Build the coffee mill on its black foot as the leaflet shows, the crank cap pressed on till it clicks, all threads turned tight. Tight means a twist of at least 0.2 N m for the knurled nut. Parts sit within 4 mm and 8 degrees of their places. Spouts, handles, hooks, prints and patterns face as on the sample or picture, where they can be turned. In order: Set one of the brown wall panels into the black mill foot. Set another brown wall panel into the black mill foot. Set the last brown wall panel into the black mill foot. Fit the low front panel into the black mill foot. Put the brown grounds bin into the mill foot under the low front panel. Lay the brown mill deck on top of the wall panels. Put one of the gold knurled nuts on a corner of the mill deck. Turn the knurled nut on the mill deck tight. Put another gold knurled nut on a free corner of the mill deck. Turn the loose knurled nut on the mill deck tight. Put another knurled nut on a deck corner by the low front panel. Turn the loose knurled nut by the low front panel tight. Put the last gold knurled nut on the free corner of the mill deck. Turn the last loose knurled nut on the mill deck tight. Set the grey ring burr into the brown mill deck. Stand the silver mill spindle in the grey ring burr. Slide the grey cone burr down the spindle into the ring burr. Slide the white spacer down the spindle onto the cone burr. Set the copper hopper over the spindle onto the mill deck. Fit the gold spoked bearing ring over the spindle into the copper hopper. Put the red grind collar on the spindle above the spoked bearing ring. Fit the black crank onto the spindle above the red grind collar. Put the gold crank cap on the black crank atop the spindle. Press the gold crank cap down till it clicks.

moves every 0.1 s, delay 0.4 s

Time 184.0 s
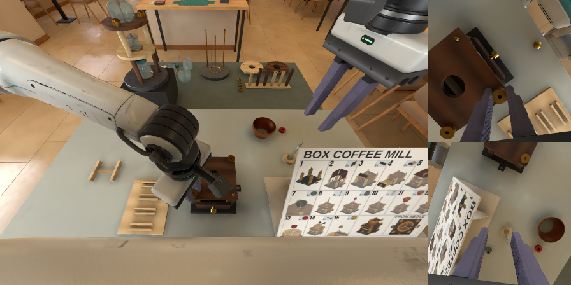C554 R557561310500600500473500596038e618497265 L486606283500600500448500415022e416518300 E500554

L501500501500554500500
L501500501500555500500
L501500501500554500500
L501500501500554500500e500500500
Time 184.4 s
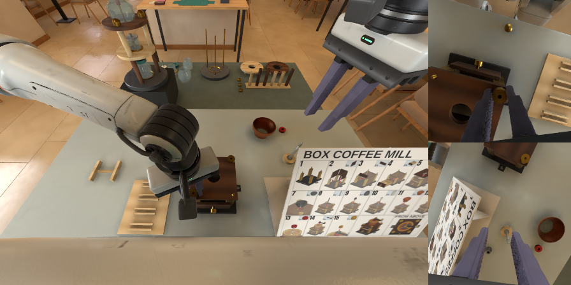C554 R557561310500600500473500596038e618497265 L486606283500600500402500480022e415519300 E500554

L501500501500555500500
L501500501500555500500
L501500500500554500500e502498500
L501500500500554500500
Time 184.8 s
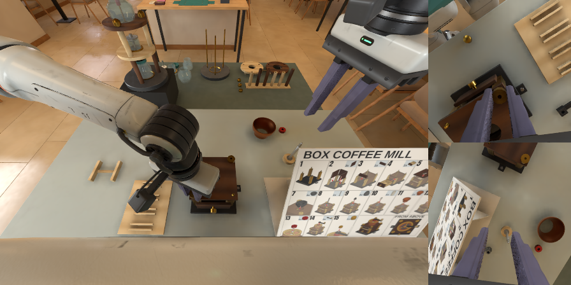C554 R557562310500600500473500596038e618497265 L486607283500600500420500559022e415520300 E500554

L501500500500554499500
L501500500500554499500
L501500500500555500500
L501500500500555500500e502498500
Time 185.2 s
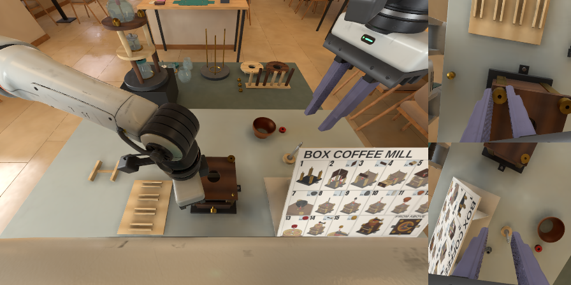C554 R557561310500600500473500596038e618497265 L486606283500600500490500600022e415519300 E500554

L501500500500554500500
L501500500500554500500
L501500500500555500500
L501500500500555500500
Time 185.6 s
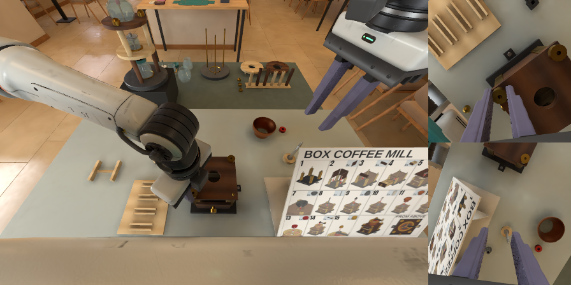C554 R557561310500600500473500596038e618496265 L486606283500600500568500574022e415520300 E500554

L501500500500554500500e501498500
L501500500500554500500
L500499500500554500500
L500499500500554500500
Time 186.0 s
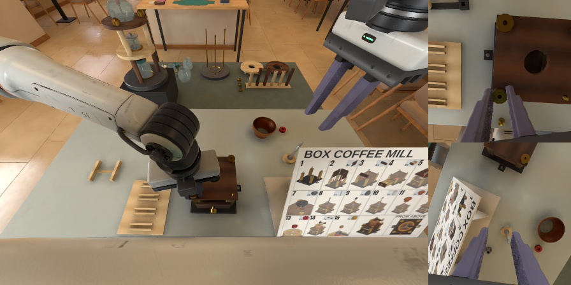C554 R557561310500600500473500596038e618496265 L486606283500600500600500499022e415521300 E500554

L500499500500555500511
L500499500500555500500e501498500
L500499500500547500500
L500500500500508500500
